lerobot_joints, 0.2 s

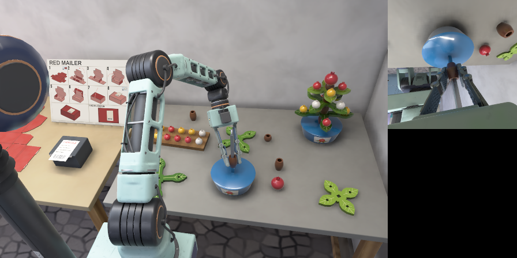R joints -7 47 -24 86 -7 82 -37, 423 -167 117, -59 -27 -76, 41 -91 0, 28. Torso joints 287. Base. Camera -312 -261 890, 73 22 -64, 20 -97 -10
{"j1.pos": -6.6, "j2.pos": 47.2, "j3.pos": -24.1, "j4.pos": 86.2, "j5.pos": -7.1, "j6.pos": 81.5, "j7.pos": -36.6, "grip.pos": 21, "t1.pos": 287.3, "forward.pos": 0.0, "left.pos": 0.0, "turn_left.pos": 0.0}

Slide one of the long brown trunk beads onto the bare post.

{"j1.pos": -6.3, "j2.pos": 49.4, "j3.pos": -23.3, "j4.pos": 86.5, "j5.pos": -6.5, "j6.pos": 78.7, "j7.pos": -35.8, "grip.pos": 16, "t1.pos": 287.4, "forward.pos": -0.1, "left.pos": -0.1, "turn_left.pos": 0.0}
